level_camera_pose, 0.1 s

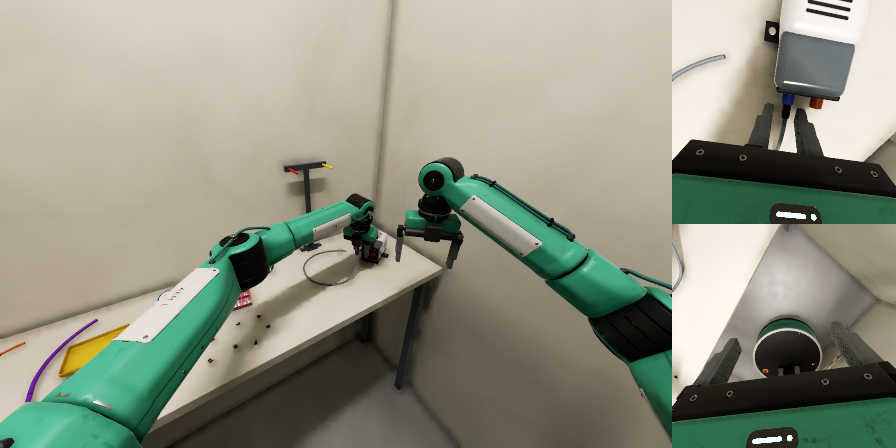R 217 333 455, 0 100 0, 97 0 -23, 110. L 95 472 685, 12 97 23, 89 0 -46, 26. Camera 1370, 0 46 89, 100 0 0
R554583364500600500597500477110 L524618421512597523589500454026

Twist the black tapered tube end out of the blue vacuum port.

L524620422512597523589500454026
